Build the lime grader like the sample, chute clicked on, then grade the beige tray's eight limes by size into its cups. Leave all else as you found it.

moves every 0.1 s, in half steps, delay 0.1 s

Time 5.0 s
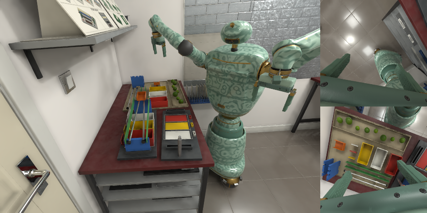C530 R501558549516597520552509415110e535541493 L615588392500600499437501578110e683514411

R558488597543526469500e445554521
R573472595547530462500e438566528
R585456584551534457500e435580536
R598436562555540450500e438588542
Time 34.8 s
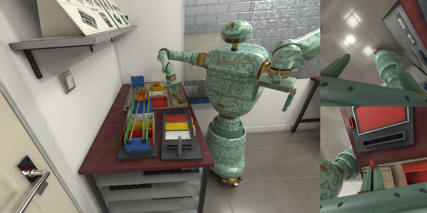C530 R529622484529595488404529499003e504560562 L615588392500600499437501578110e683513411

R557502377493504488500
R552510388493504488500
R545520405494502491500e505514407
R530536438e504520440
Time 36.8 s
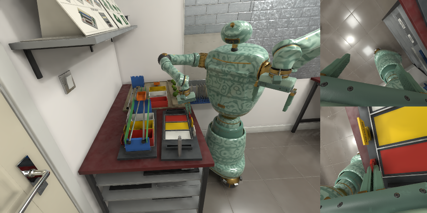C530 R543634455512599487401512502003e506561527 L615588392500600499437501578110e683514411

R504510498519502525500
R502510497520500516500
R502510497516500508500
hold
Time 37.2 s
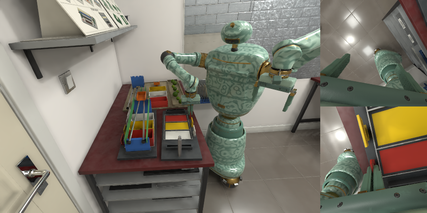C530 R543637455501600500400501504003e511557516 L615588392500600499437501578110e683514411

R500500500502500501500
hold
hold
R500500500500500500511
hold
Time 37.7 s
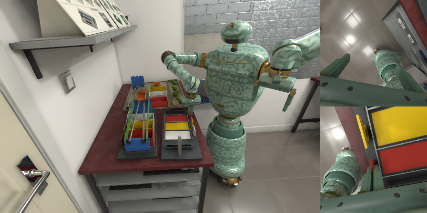C530 R543637455501600501400501503008e511557515 L615588392500600499437501578110e683514411

hold
hold
R501484503
R501458503
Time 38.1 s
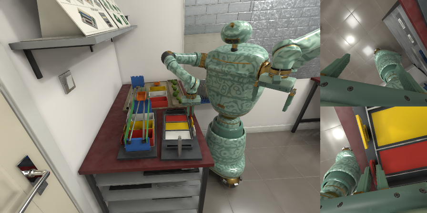C530 R543636455501600501400501503014e511556515 L615588392500600499437501578110e683514411

R492440516499508502500
R475436541501520503500
R457452570501532503503
R443476595499544504500
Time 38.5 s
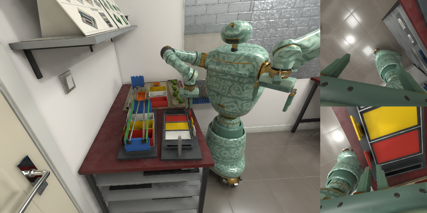C530 R536623466498600500402498522017e509549527 L615588392500600500437501578110e683514411

R436490606498550506500
R433494609498552506500
R432496611498554506500
R431496610498554506500e508508631
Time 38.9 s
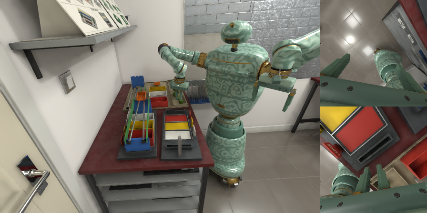C530 R523622487494600499416496554017e506549555 L615588392500600500437500578110e683514411

R431496610498552506500e520514624
R433496609498552506500e528526623
R433496609496552507500e537546624
R431496610496552507500e544560617
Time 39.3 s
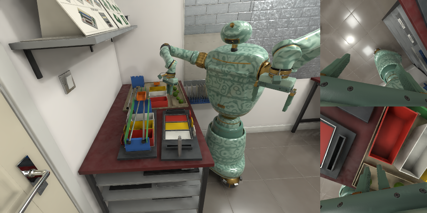C530 R508621510490599499444495583017e512556583 L615588392500600500437500578110e683514411

R432496611496552507500
R432494608496552507500
R435502603496550507500
R442514593496544507500
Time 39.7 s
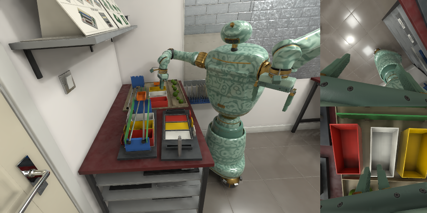C530 R493620534485599498480498598017e524570603 L615588392500600500437501578110e683514411

R459526569497532505500
R477540538499518502500
R490538515502508501500
R497518505
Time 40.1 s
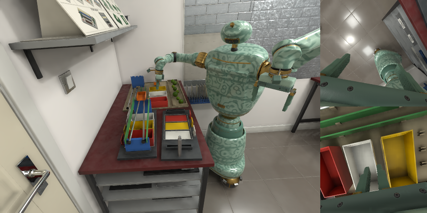C530 R487627543483599499495500600017e530576608 L615588392500600499437501578110e683514411

hold
hold
R501520503
R499540504
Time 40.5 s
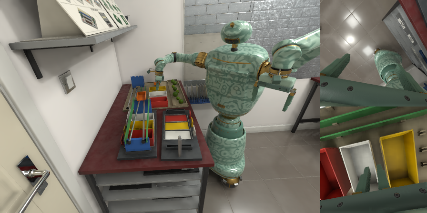C530 R487631544483599500496500600017e530577609 L615588392500600499437501578110e683514411

R499544504
R500538500
R500520500
hold
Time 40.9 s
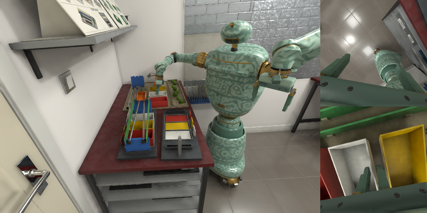C530 R487637544483599500496500600017e530577608 L615588392500600499437501578110e683514411

R502500501
R503500499500500500483
hold
R500498500
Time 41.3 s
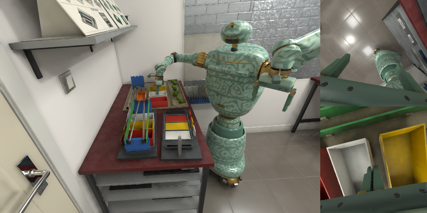C530 R487637544483599500496499600002e530577608 L615588392500600499437501578110e683514411

hold
hold
hold
R500470500
R500438500
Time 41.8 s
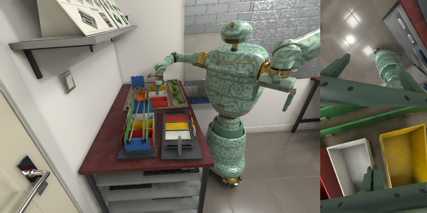C530 R487633544483599500496500600002e530577609 L615588392500600499437501578110e683514411

R502406501
R502382501
R500374500
R501372498
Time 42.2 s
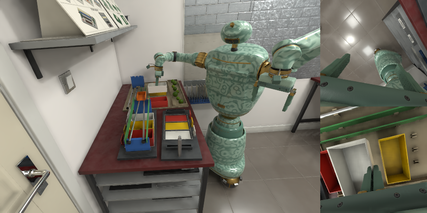C530 R487611544483599499496500600002e529574608 L615588392500600499437501578110e683514411

R506372485
R511380466
R516406434499500502500
R524438403499502502500
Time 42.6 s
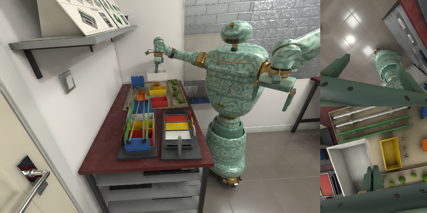C530 R489587536483598499496500600002e521562599 L615588392500600499437501578110e683513411

R530476385
R531506379497502501500
R530522378
R531526379494502501500
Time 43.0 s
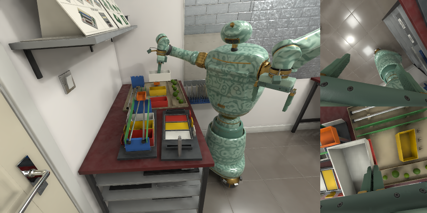C530 R496586510482598499497500600002e511554579 L615588392500600499437501578110e683513411

R532526377
R531526376496502502500
R532526374e482496387
R532526377496502502500
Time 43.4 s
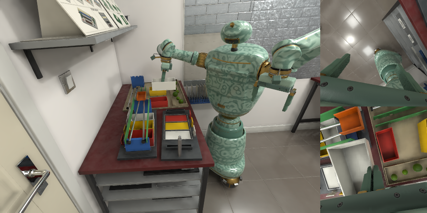C530 R503591483481598498499502600002e505552555 L615588392500600499437501578110e683514411

R531526379494502501500
R530526378494502501500
R530526378
R532528377496502502500
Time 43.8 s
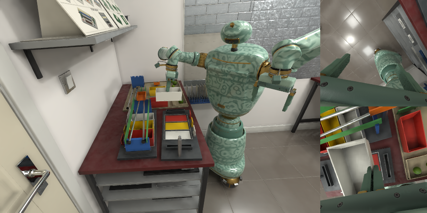C530 R510598452481598497501504600002e507554528 L615588392500600499437501578110e683514411

R531538379
R527548388496502502500
R522564406
R516576426
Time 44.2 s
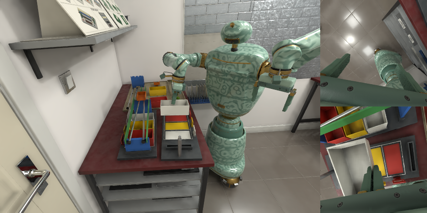C530 R516610430480598496502504600002e516560506 L615588392500600499437501578110e683514411

R510586449496500502500
R507588468
R503576485
R501560496
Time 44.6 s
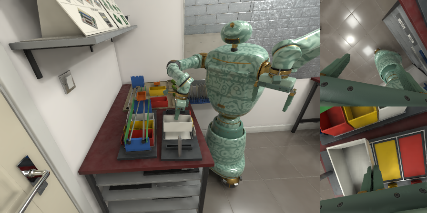C530 R518628424480598495502506600002e520571499 L615588392500600499437501578110e683514411

R497532501
R499510502
hold
hold
R500506500498502499500
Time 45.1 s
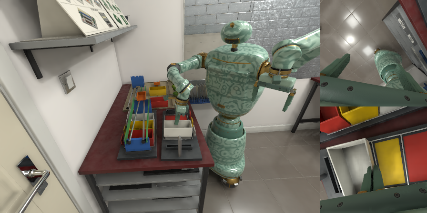C530 R518631424479598495502506600002e520574499 L615588392500600499437501578110e683514411

R500512500
R501514503
R502512504
R506506506
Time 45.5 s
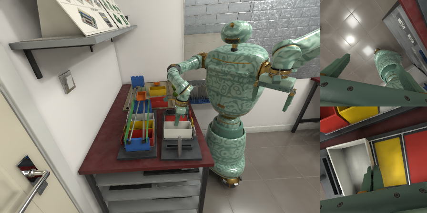C530 R518634424480598494503506600002e520576499 L615588392500600499437501578110e683514411

R507500507
R507500504504500498500
R504504501508500496500
R501504498511500495500
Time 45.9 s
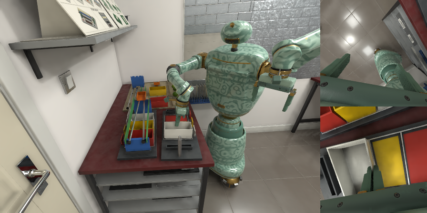C530 R519634424481598496503505600002e520576498 L615588392500600499437501578110e683514411

R499504497508500496500
R500502500504500498500
hold
hold
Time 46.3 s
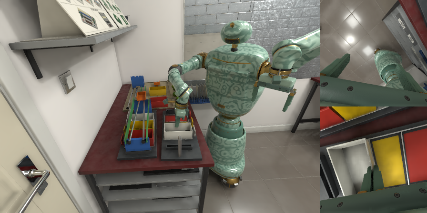C530 R518635424483599500504500600002e522576496 L615588392500600499437501578110e683514411

R500500500500500500513
hold
hold
hold
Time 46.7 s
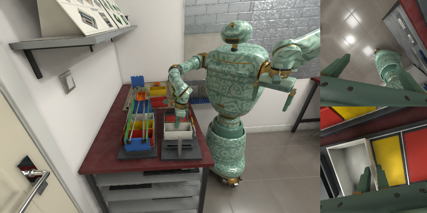C530 R518635424483599500504500600015e522576496 L615588392500600499437501578110e683514411

R502494501
R501470503
R500444507
R495434533502498501500
R486440563
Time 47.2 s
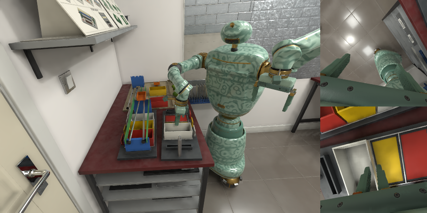C530 R518627425483599500503500600015e520570499 L615588392500600499437501578110e683514411

R479462595
R474486617
R472498628501498498500e443506621
R472498631
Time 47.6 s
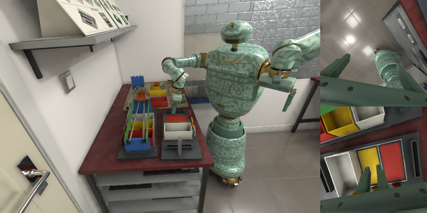C530 R513620447482598500502500600015e507567522 L615588392500600500437501578110e683514411

R473498629501498498500
R472498631
R472500631503498499500
R473500629
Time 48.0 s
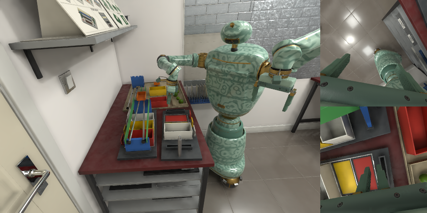C530 R507620475483598499501501600015e502567550 L615588392500600500437500578110e683514411

R473498629
R473498629501498498500
R473500629
R473500629503498499500
